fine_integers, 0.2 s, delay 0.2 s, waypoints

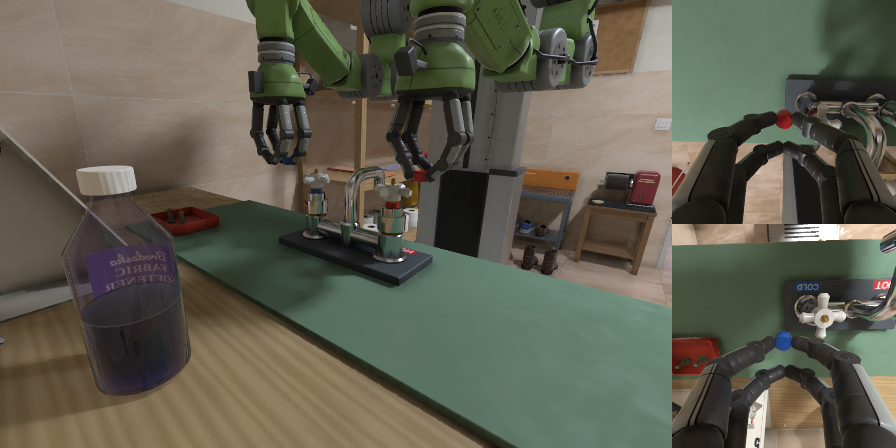R 527 -127 169, 1 -1 -100, 1 100 -1, 15, tips 19 -16 146, 18 15 146, -18 7 143, -18 -5 143. L 492 136 169, 1 0 -100, -1 -100 0, 14, tips 19 15 147, 18 -15 146, -18 -7 143, -18 6 143. Base. Camera 911 328 228, -73 -62 -30, -65 76 0
52726,-12654,16945,134,31334,-112,1464,1858,-1565,14625,1842,1499,14611,-1842,691,14349,-1842,-516,14331,49205,13634,16860,-31374,192,-132,1407,1887,1491,14665,1842,-1516,14642,-1842,-659,14317,-1842,578,14320,0,0,0

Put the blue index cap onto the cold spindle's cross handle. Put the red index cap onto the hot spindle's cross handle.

51177,-8777,16812,155,31406,7,0,1858,-492,14223,1842,-10,13989,-1842,116,14031,-1842,130,14051,47702,9737,16819,-31401,335,5,0,1885,487,14261,1842,-39,14053,-1842,-191,14093,-1842,114,14094,2,-12,0
